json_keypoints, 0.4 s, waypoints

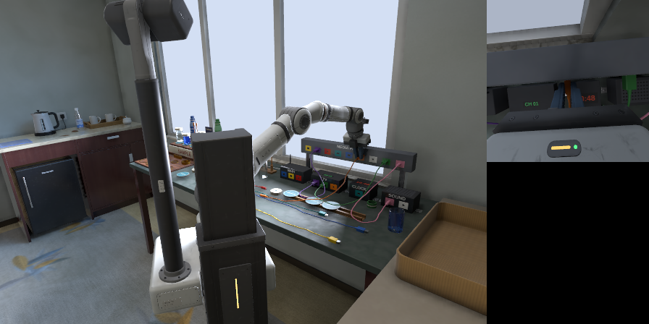R 408 -729 182, 19 -31 -93, -85 -52 0, 11. Base. Camera -815 88 615, 93 -19 -30, -22 -97 -6
{"arm": {"points": [384.8, -691.4, 294.0, 421.0, -720.9, 182.4, 394.6, -737.2, 182.5]}, "base": [0.0, 0.0, 0.000]}

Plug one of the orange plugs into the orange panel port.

{"arm": {"points": [383.0, -687.3, 292.8, 424.7, -716.0, 182.1, 389.8, -737.5, 182.1]}, "base": [-0.1, 0.0, 0.000]}
